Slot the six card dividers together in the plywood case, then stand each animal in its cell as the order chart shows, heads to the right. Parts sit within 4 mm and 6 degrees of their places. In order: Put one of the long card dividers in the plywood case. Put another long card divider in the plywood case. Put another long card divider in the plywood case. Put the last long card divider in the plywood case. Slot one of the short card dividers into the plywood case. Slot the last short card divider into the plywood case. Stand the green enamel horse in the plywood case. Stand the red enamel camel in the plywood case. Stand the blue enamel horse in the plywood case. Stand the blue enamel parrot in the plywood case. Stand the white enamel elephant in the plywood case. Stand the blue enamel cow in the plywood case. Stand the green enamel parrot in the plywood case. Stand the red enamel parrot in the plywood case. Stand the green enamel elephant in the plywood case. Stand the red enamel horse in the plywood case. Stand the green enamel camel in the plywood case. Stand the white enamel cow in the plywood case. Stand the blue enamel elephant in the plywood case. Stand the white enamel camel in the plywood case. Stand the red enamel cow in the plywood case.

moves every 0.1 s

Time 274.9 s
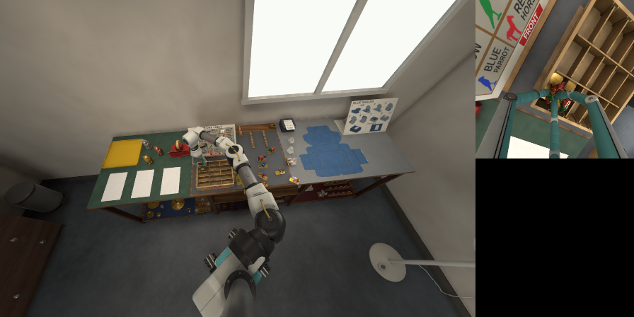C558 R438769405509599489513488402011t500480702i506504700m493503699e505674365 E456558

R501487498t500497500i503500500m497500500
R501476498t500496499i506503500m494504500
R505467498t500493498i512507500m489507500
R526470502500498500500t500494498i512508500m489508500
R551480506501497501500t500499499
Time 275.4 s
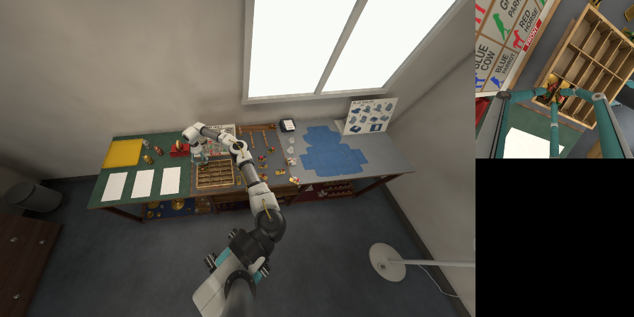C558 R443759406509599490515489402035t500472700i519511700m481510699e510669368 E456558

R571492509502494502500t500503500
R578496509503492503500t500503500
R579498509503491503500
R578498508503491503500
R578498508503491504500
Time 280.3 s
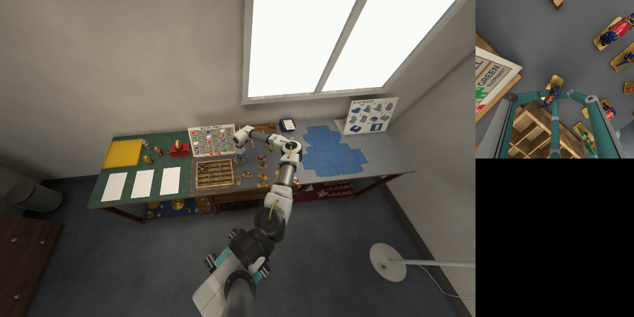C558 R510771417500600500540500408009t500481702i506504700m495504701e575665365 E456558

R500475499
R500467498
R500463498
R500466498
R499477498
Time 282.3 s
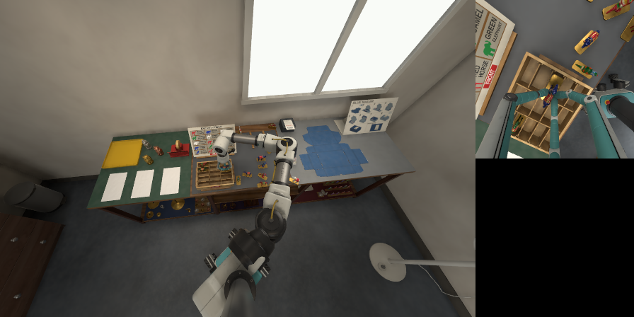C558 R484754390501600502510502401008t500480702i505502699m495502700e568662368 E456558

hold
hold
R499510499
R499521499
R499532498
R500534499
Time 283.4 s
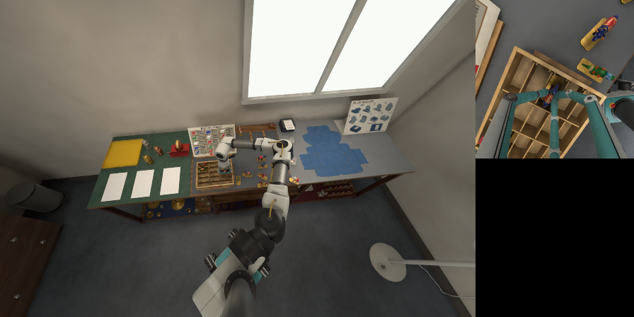C558 R483770390500600502510502401008t500480702i505502699m495502700e565667368 E456558

R500498499
hold
Rt500505498i500501500m500501499
R500499499t500502500m500501500
Rt500499500
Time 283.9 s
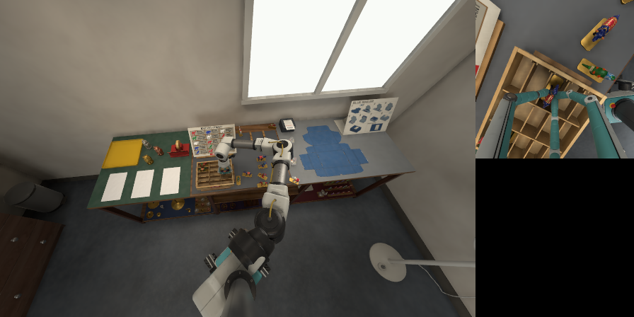C558 R483770390500600502510502401009t500480702i505503699m494504700e565667368 E456558

R500498497t500498500i501499500m499499500
R500496497t500498500i502500500m498500500
R500493497t500498500i503501500m497501500
R501489497t500496499i507504500m493504500
R508480499t500493498i512507500m488508500
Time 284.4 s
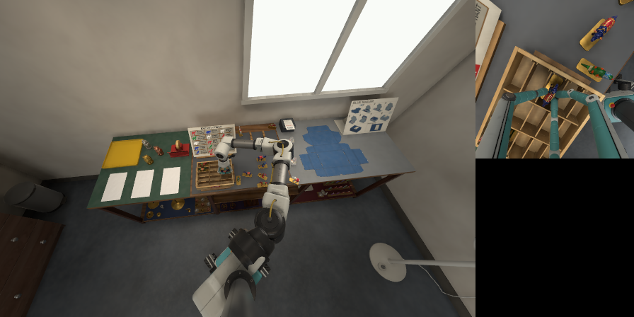C558 R484768390500600502510502401016t500476702i509504699m491504700e565667368 E456558

R517472502t500493498i513508500m486509500
R536471506t500498498i510506500
R555476510t500503499m496503499
R569484513499499500500
R575491514i500501500
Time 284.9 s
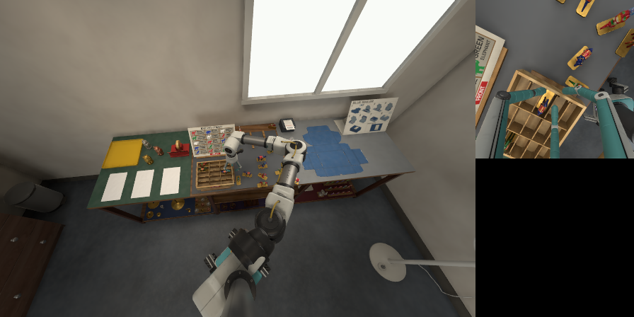C558 R500758394500600502510502401039t500473699i522512699m478513699e581662363 E456558

R575496515t500501500
R575498515499499500500
R576498515
R576498514
R574498514500499500500
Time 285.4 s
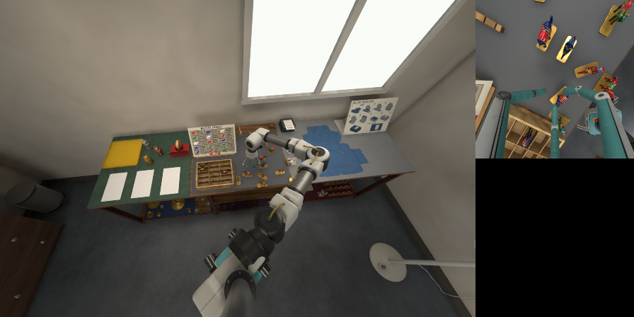C558 R533758401500600500512500401038t500474699i522513699m478513699e600657349 E456558

R571498514e526493474
R560498512
R546499508
R526498504
R511498501500500499500
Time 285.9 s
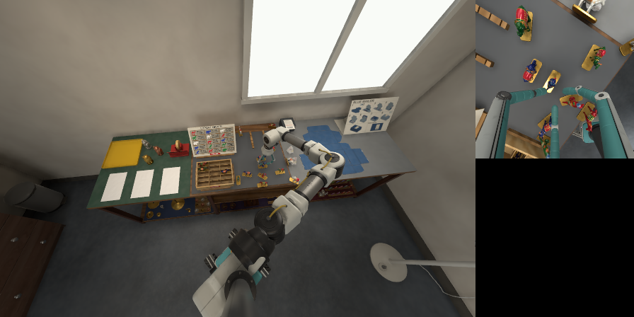C558 R556757406499600500513500401038t500474699i522513699m478513699e609653340 E456558

hold
hold
R500499498
Rt500492500i495497501m504497501
hold
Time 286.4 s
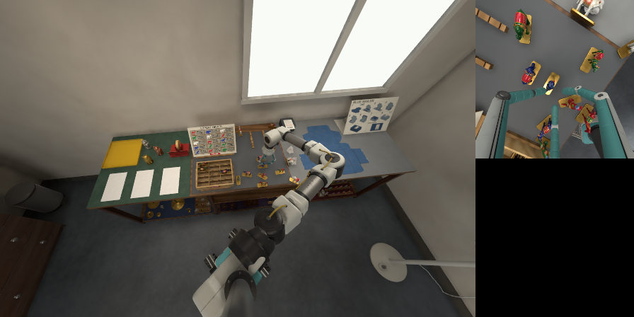C558 R557757406500600500513500401038t500470700i520512700m480512700e609653340 E456558

Rt500491501i495497501m505497501
Rt500491500i493496499m506496500
Rt500492500m507496499
Rt500493499
Rt500496500i498499500
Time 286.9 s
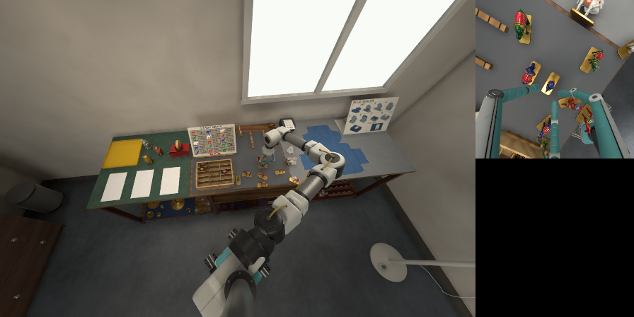C558 R557757406500600500513500401034t500457699i512507699m488507699e609653340 E456558

hold
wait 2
R500511498
R500523498
R500532497
R500531499
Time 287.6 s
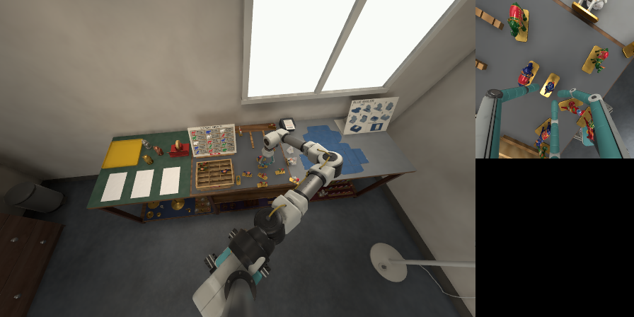C558 R557763406500600500513500401034t500456700i511507700m489506699e608654341 E456558

R500524500
R500515502
R500507502
hold
hold
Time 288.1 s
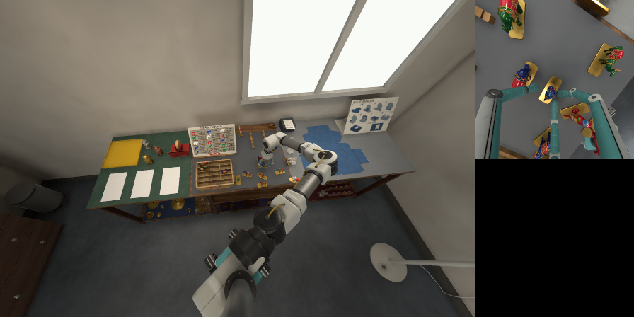C558 R557771407500600500513500401034t500456700i511507700m489506699e605655344 E456558

hold
Rt500509500i495497500m505497501
Rt500504502
Rt500504502i495497500m505497500
Rt500504502
Rt500507501
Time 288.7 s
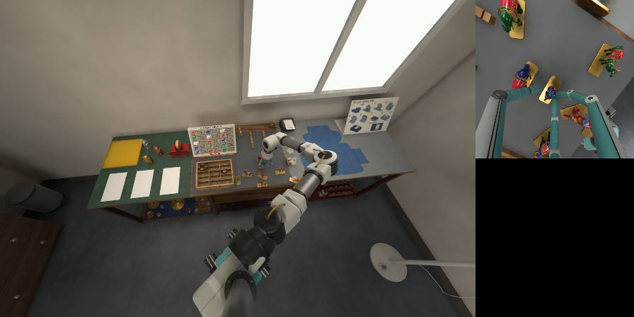C558 R557771407500600500513500401022t500462702i506504700m494503700e605655344 E456558

Rt500508500
Rt500509500
Rt500509500
Rt500508500
Rt500509499
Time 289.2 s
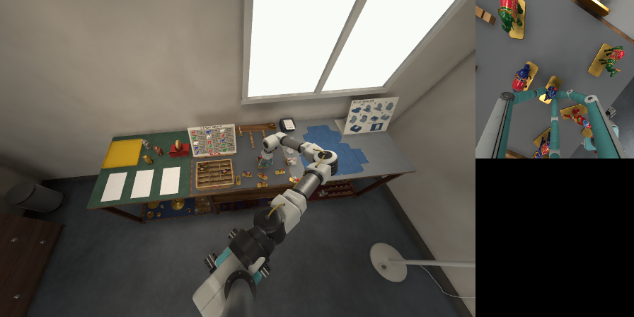C558 R557771407500600500513500401013t500475702i506503700m494504700e605655344 E456558

Rt500510498
Ri499499499m502498499
Rm503496499
R500497499i497497498m503493498
R500493499i496496497m503490497
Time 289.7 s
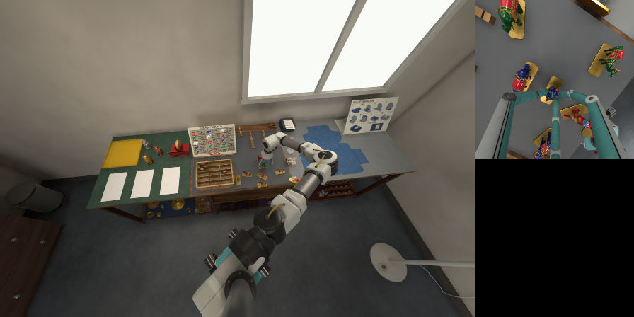C558 R557771407500600500513500401012t500479702i507504700m494506700e605655344 E456558

R500486499i495494497m504489497
R499475498
R499467498
R499463498
R500466498
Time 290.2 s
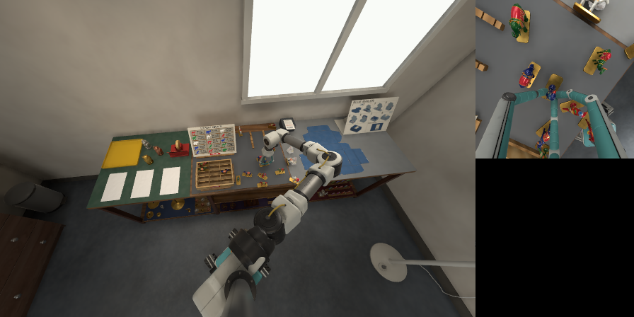C558 R557761407500600500513500401011t500478702i506502699m494502699e608653341 E456558

R499477498
R500488499
hold
hold
hold
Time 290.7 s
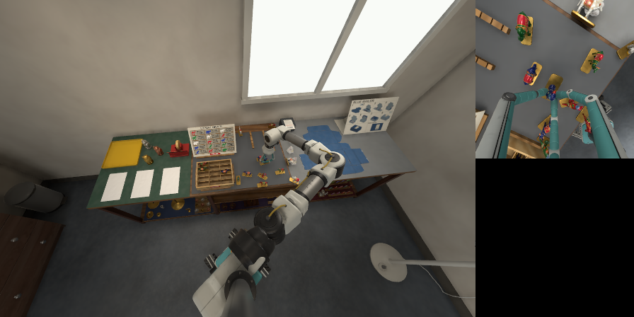C558 R557756407500600500513500401011t500478702i506502699m494502699e609652340 E456558

R491486495
R480476491
R460473484500500502500
R444479478499500503500
R432488473498501505500
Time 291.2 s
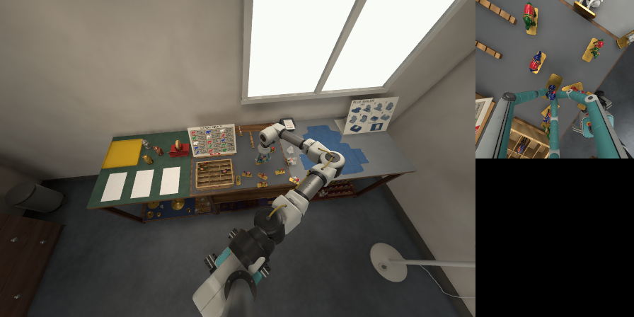C558 R546748403499600500513500401011t500478702i506502699m494502699e608652341 E456558

R427493472498501506500
R426497471498502507500
R426498471498502508500
R426499471497502508500
R426499471497502508500
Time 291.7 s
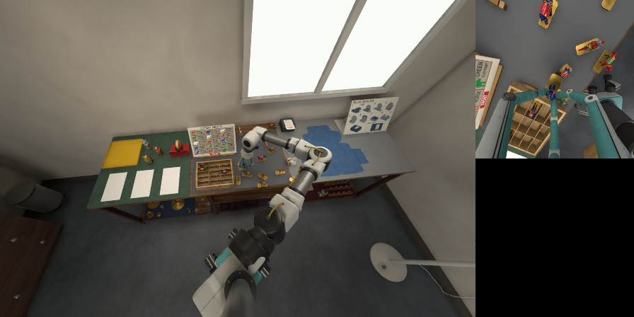C558 R514747391489599497510498401011t500478702i506502699m494502699e598657351 E456558

R426499470497501508500
R427499470498502508500e467511523
R427498471498502508500e464509523
R427498471498502508500
R426498471498501508500
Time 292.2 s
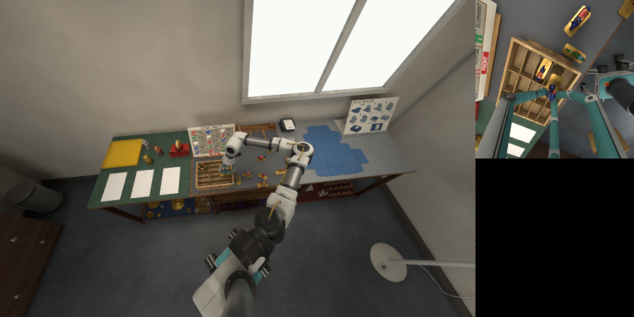C558 R481747378478597493508495400011t500478702i506502699m494502699e583662361 E456558

R426499471498501508500
R427501471499501507500
R431504473499501505500
R446511478499501503500e457512512
R463516484500501502500
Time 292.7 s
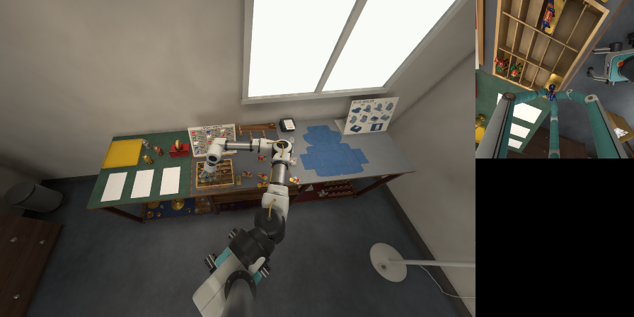C558 R451749366470595491507493400011t500478702i506502699m494502699e561668369 E456558

R481513491
hold
hold
hold
R500503500499501501500
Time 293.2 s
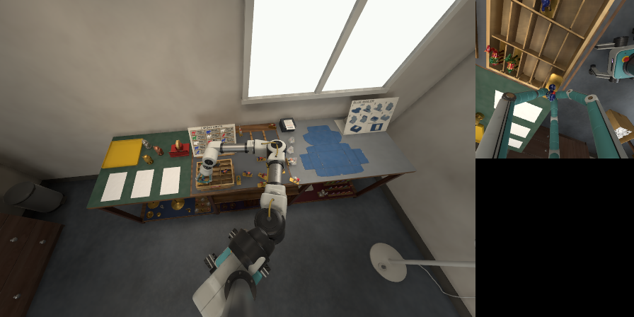C558 R446753365468595492507494400011t500478702i506502699m494502699e557670370 E456558

R500508500498501501500
R500517501497502502500
R500524500
R500528499
R501529498500501501500
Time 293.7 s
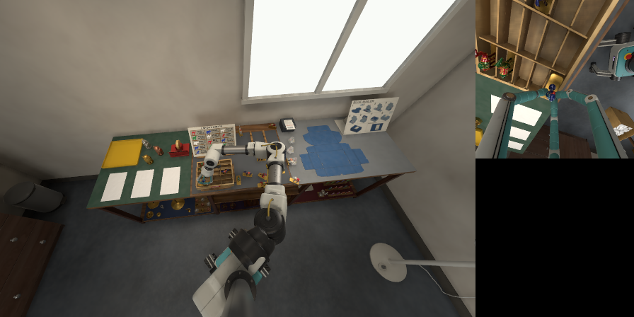C558 R446761365466594489505490401011t500478702i506502699m494502699e557673369 E456558

R501523498
R501517498
R500508499
R500503499500500500500
hold
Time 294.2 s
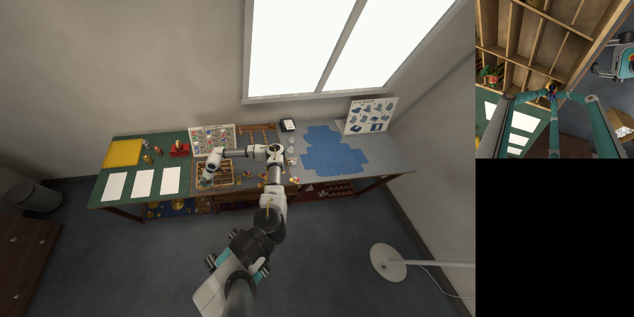C558 R446768365466593490504490401011t500478702i506502699m494502699e557676369 E456558

Ri499502501m501501500
Ri499503501m502502500
Rt500505499
R500500497t500501500i500499500m501498500
Rt500498500i501499499m500497499
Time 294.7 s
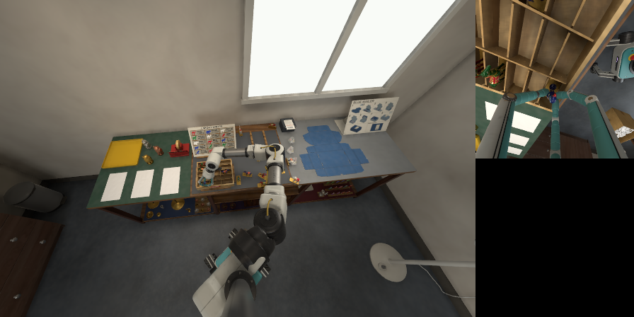C558 R446768365466593490504490401011t500479702i506503700m493505700e557676369 E456558

R499499497t500497500m499498499
R500497498t500497500i503501500m498499499
R500494499t500497500i503502500m498500500
R502489499t500494500i508505501m494503500
R510479500t500492498i514509500m488508500
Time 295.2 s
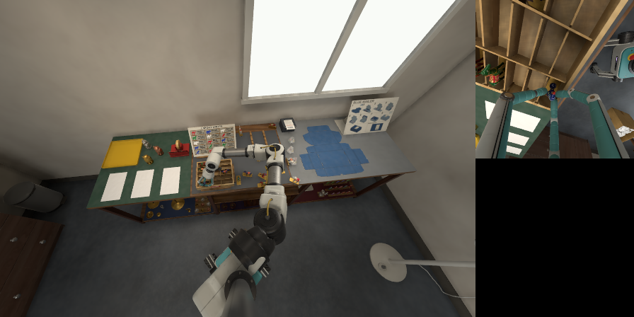C558 R447767365466593489504490401019t500474702i510504699m490504700e557676369 E456558

R521472500t500493498i515510501m485509500
R543472501500501499500t500498498i510507500m489507500
R562478502500502499500t500503499
R576487503500503498500t500504500i501501500
R581493503500505498500
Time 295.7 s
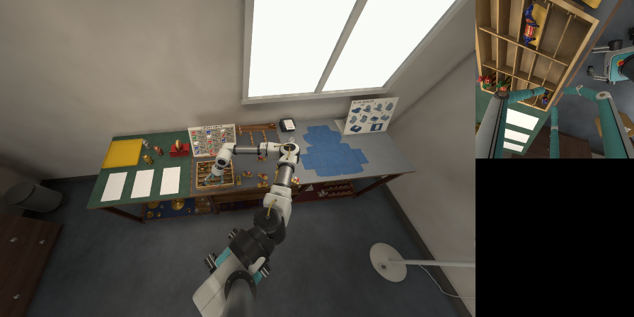C558 R466757367466594491502491400044t500471699i524514699m475514700e576668364 E456558

R582497502500506497500
R582498503500506497500
R581499502499507496500
R581499503500507496500
R581498503500507496500e547470454
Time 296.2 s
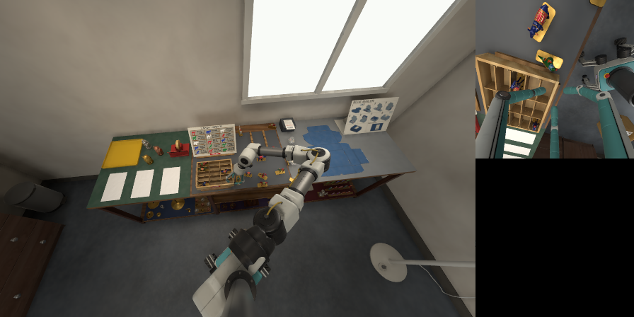C558 R501757369470595494492491401043t500472700i524514699m475514700e602656348 E456558

R582498503500507497500e542471451
R581498503499507497500e539472450
R581499503499507497500e532474452
R581499503500507496500e527476453
R582499503500507496500e522478456
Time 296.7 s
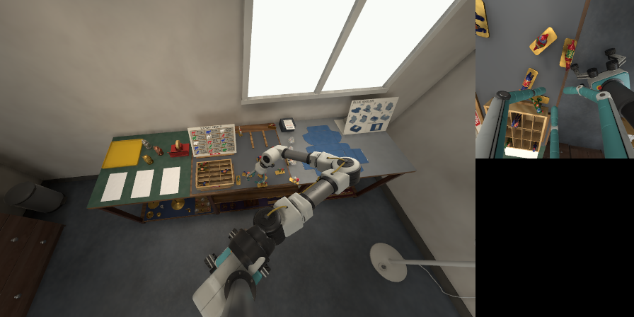C558 R536757372473596496481491402043t500472700i524514699m475514700e618644327 E456558

R582498503500508496500e519482457
R582498503499508497500e516486460
R581498504499507497500e514491463
R581498504499507497500e511494468
R581498504499507496500e509497473
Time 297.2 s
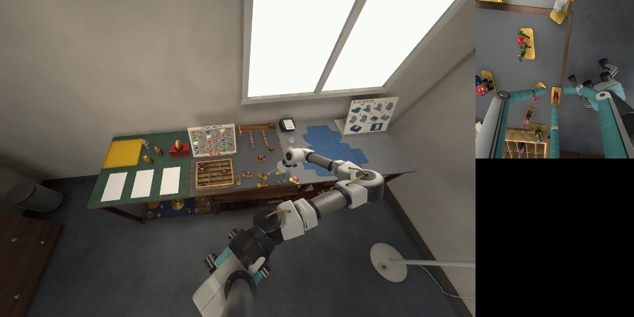C558 R572757374478597498470491405043t500472700i524514699m475514700e625637309 E456558

R581499503500506496500e507501477
R580499503500505497500e506505482
R577499503500504498500e505509487
R565498503e504510492
R550499502e502510499
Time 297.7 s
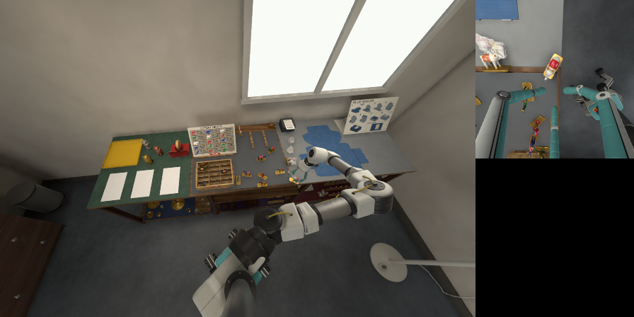C558 R606757376480598499463491408043t500472700i524514699m475514700e628638300 E456558

R529499501e501508501
Re500506503
hold
hold
hold
